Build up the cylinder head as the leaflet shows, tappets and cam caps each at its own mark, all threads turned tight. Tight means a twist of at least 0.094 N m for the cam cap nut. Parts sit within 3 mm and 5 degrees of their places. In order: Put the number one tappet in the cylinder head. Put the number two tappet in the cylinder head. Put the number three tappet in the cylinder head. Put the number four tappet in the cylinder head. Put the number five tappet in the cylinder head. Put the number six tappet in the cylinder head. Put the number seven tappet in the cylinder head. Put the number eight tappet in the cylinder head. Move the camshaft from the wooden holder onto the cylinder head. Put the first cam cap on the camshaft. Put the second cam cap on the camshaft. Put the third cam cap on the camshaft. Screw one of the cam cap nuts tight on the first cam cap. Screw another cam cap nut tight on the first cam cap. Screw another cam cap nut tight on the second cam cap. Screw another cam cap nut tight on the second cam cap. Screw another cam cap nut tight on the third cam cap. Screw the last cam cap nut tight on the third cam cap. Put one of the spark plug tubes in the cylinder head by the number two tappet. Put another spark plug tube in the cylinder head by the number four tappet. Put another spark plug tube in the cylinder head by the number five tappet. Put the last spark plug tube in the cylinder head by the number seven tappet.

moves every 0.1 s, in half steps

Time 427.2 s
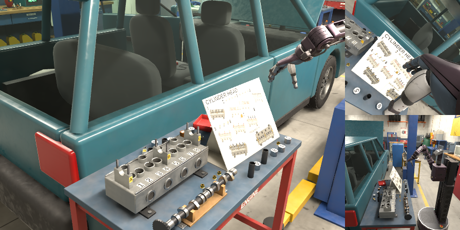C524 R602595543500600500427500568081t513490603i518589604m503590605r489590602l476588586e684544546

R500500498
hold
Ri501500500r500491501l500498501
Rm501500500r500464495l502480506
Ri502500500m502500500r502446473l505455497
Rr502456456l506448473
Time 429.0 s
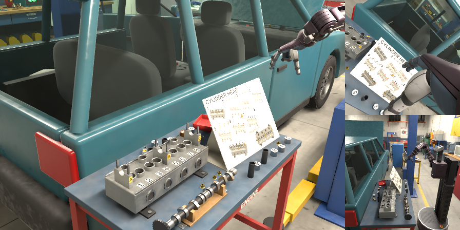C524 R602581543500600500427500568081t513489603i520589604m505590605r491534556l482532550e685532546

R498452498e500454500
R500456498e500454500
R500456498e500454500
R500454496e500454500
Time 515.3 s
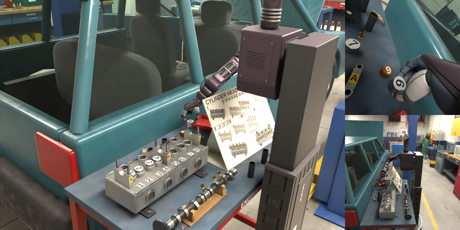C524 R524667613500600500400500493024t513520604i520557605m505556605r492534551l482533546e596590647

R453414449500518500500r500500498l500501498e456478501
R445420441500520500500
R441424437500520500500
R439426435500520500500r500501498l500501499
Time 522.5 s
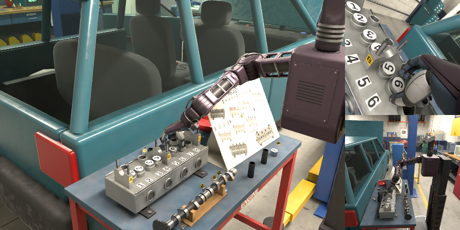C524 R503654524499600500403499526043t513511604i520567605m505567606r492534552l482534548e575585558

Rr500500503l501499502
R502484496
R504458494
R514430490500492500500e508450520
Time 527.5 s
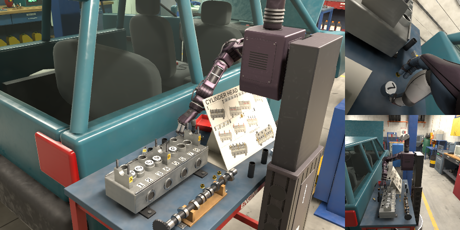C524 R519671581500600500418500443042t513512604i520567605m505567606r492533556l482533550e572589638

hold
hold
R498516498
R498534498
R498544498500498500500
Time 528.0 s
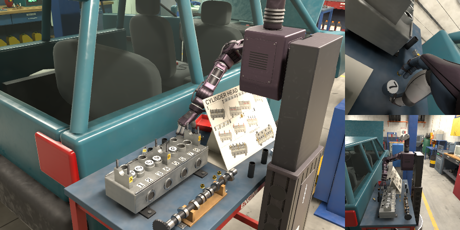C524 R519674581500600500418500443042t513512604i520567605m505567606r492533556l482533550e572592637

R498540498
R500526498
R500512498
hold
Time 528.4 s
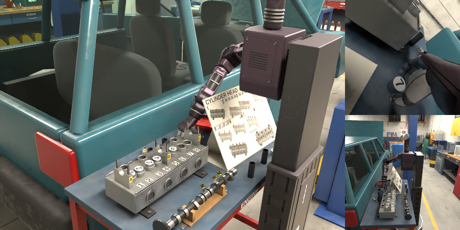C524 R519680581500600500418500442042t513512604i520567605m505567606r492533556l482533550e572595636

hold
hold
Rt500505500i500495500m500495500
hold
Ri500495500m500495500
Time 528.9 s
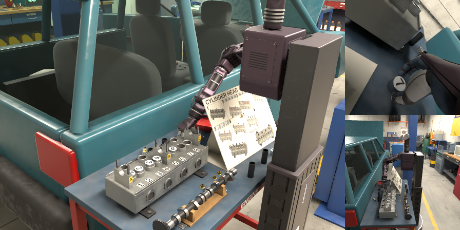C524 R519680581500600500418500442034t513516605i520563605m505563606r492533556l482533550e572595636

Rt500504500i500495500m500494500
Rt500504500i500495500m500494500
Rt500504500i500495500m500494500
Rt500504500i500494500m500494500
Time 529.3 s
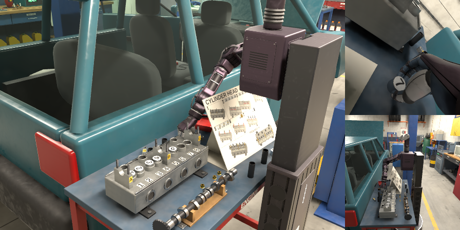C524 R519680581500600500418500442026t513519605i520558606m505557606r492533556l482533550e572595636

Rt500499500i500499500m500494500
Rt500506499i499497499m500498499r500500499
Rt501513497i499495498m500497497r500500498l500500498
Rt501516496i499494498m500496497r500500497
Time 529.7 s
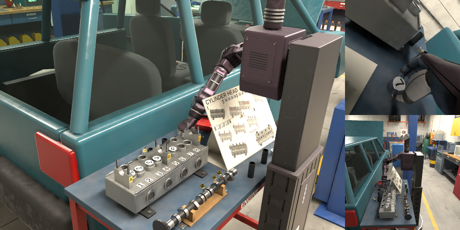C524 R519680581500600500418500442024t513520605i520557605m505555605r492533555l482533549e572595636

Rt501512497i500495499m500496498l501500498
R500482498i499494499m500495499r500500497l501500498
R498454502i499493499e492458514
R496422512502510500500t501511497i499492498m500494498r500500498l500500498
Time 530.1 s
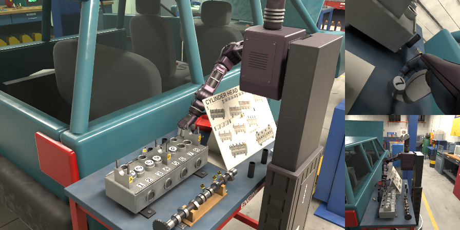C524 R519675582500600500418500442024t513520604i520557606m505555605r492533552l483533547e572593637

R494400524502524498500t501512497r500500498l500500498
R491388534500536498500t501514497i499492498m500494498r500500498
R491382540500540500500t501516496i499492498m500493498r500500498l500500498
R489384542500540500500e532432529
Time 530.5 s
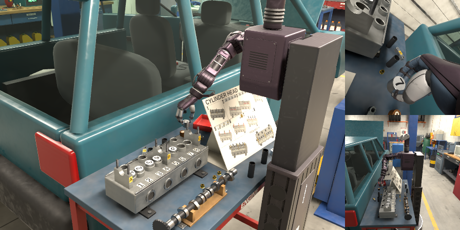C524 R518656587500600500409500459023t513520604i520557605m505555605r492533550l482533545e576581643

R489384544500540500500r499501498l500501499e528430522
R487386544500540500500m500493497l500501499e524424518
R489386542500540500500
R489394540500538500500
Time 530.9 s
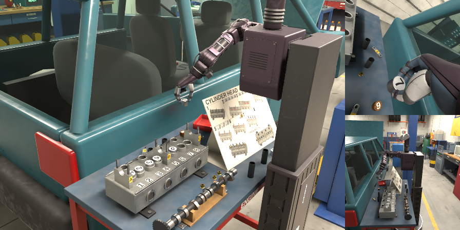C524 R515632597500600500401500488023t513520604i521557605m505555605r491534548l482534544e581567647

R491412532500532500500
R496442520500520498500r500501499l500501499
R498472508502510498500
hold
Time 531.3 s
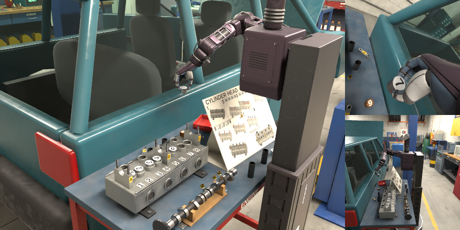C524 R514622601501600500400501501023t513520604i521557605m505555605r492535547l482535543e584559648

hold
Rt502516496r500502500
hold
hold
hold
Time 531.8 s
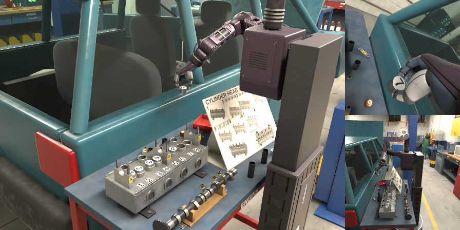C524 R514622601501600500400501501023t513520604i521557605m505555605r492536547l482535543e583559647

hold
R500500496
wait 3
B499501500
B495505500
B488511500
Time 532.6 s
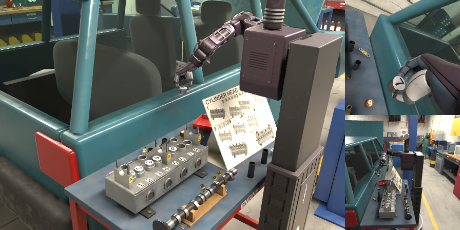C524 R514623601501600500400501501023t513520604i521557605m505555605r492536547l482535543e583559647

B482518500
B476524500
B470529500
B465533500
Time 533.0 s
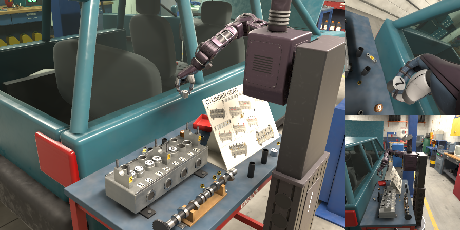C524 R516622587501600500400501501023t513520604i521557605m505555605r492536547l482535543e584559633

Rt503516496i498491498m500494498 B461538500
B457543500
B453546500
B451548500
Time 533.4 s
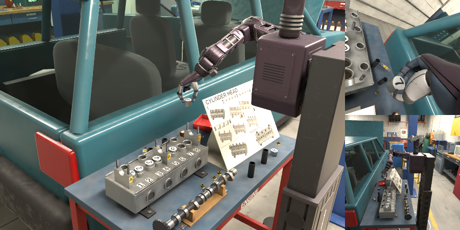C524 R518622563501600500400501501023t514521604i520557606m505555605r492536547l482535543e587559609

R500500498 B448550500
Rt500515496i499490497 B447552500
B446552500
B446553500
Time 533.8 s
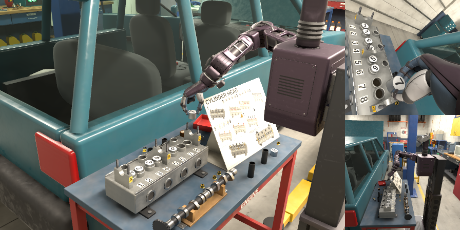C524 R520622537501600500400501501023t514521604i520557606m505555605r492536547l482535543e590559579

B447551501
B449549501
B451547500
B455544500
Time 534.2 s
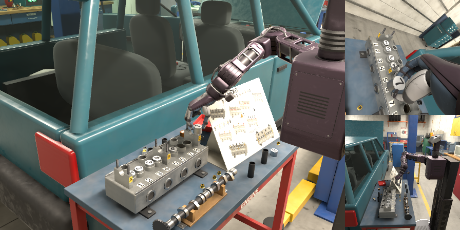C524 R524622504501600501400501501023t513521604i521557606m505555605r492536547l482535543e593559550

B458541500
B463536500
B468532500
B474526500
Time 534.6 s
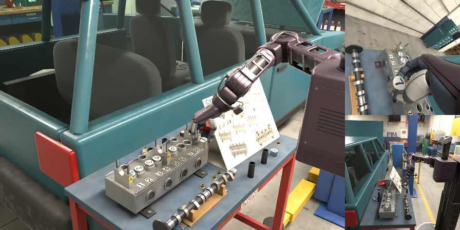C524 R526622481501600501400501501023t513521604i521557606m505555605r492536547l482535543e595559528

B479520500
B485514500
B491508500
hold
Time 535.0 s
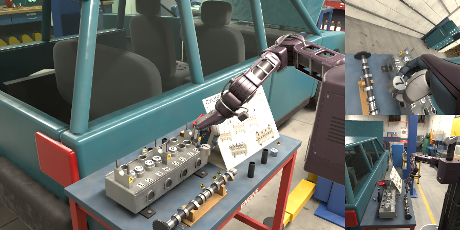C524 R527622472501600501400501501023t513521604i521557606m505555605r492536547l482535543e596559519

hold
hold
hold
hold
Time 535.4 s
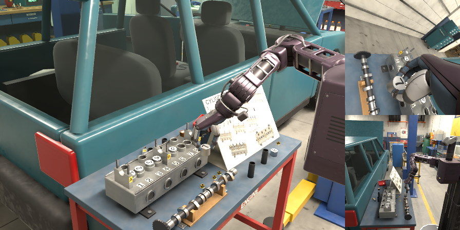C524 R527623473501600500400501501023t513521604i521557606m505555605r492536547l482535543e596559519

hold
hold
hold
R494508524
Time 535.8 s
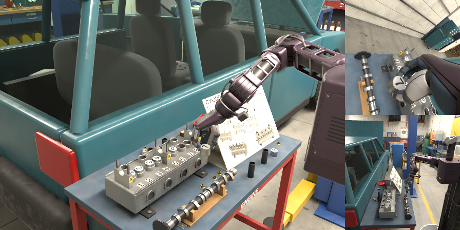C524 R527622472501600501400501501023t513521604i521557606m505555605r492536547l482535543e596559519

R487518550
R479528580
R476534594
R474536602
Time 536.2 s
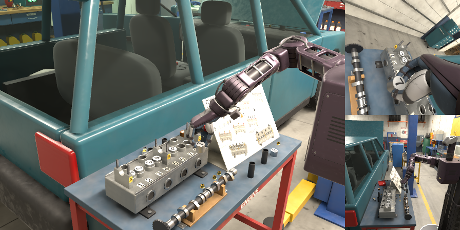C524 R523627485501600500400501500023t513521604i521557606m505555605r492537547l482535543e600561520

R474538604e508504502
R472536604500500502500
R472536604
R472536604
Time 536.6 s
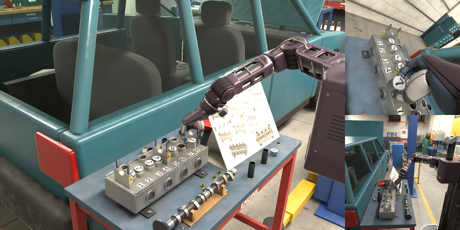C524 R519634503501600500400501500023t513521604i521557606m505555605r492537547l482535543e600562520

R474536606
R472536606
R472536602
R479538582
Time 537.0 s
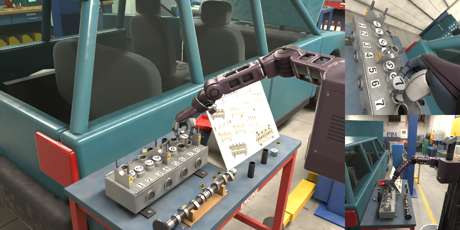C524 R513642526501600500400501500023t513521604i521557606m505555605r492537547l482535543e595570518

R487540554
R496528526
hold
hold
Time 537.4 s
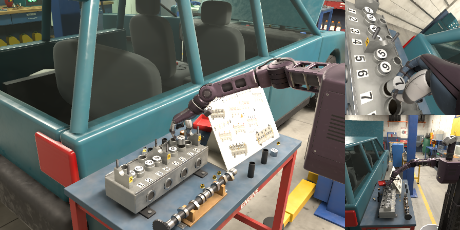C524 R511648533501600500400501500023t513521604i521557606m505555605r492537547l482535543e592578516

R500498496
hold
R500500498500500502500
R502502500498500504500
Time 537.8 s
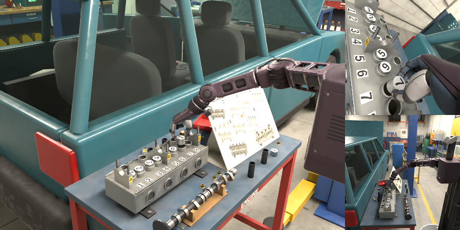C524 R511648533500600500400500500023t513521604i521557606m505555605r492537547l482535543e592578516

R502510500498500504500
R502518498
R500524496
R500526496
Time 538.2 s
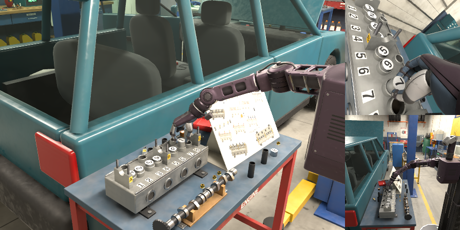C524 R511652534499600499400499500023t513521604i521557606m505555605r492537547l482535543e592581516

R500520496
R500510496
R500502498
hold
